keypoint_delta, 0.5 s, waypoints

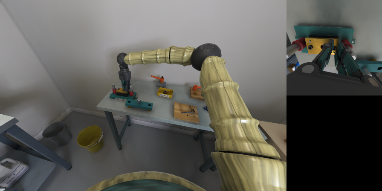R -140 443 661, -1 100 -5, 89 -2 -46, 14. Camera 1385, 0 62 79, 100 0 0

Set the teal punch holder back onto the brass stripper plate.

R499489493503500512502501511
